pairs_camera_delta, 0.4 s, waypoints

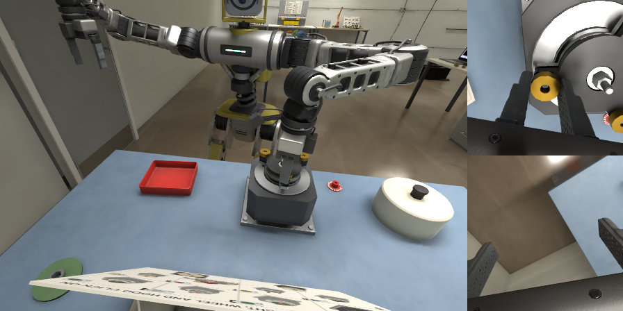R -473 -307 709, -2 82 57, 89 27 -36, 110. L 126 43 516, -3 82 57, 40 -52 76, 29. Base. Camera 498, 2 -82 -57

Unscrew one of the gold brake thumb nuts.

R: position x=+0 y=+0 z=+0 | L: position x=+1 y=-1 z=+0 rotation rx=+0.7 ry=-19.6 rz=-13.7 grip=+17 | base forward=+0 left=+0 turn_left=+0.0
